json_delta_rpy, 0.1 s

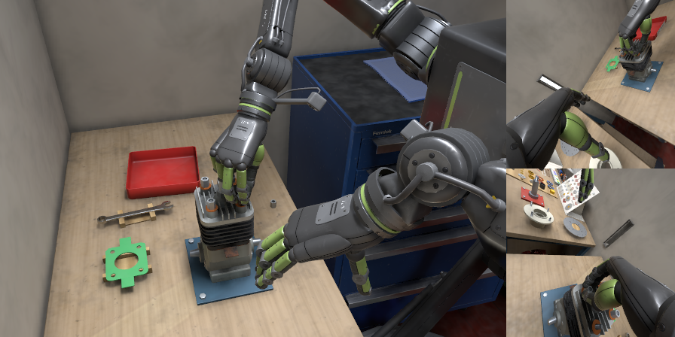R 446 -157 203, 8 5 -100, 77 64 10, 4, tips 17 36 124, 24 53 125, 6 57 126, -10 41 57, -22 41 52. L 453 113 276, 0 0 -100, -78 62 0, 96, tips 15 12 123, 21 -106 124, 4 -106 125, -13 -107 122, -28 -104 102. Base. Camera 667 438 706, -31 -76 -57, -93 38 0

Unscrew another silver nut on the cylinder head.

{"right": {"position": {"x": -0.1, "y": 0.7, "z": 0.0}, "rotation": {"roll": -0.8, "pitch": 0.3, "yaw": 3.7}, "grip": 0.00}}
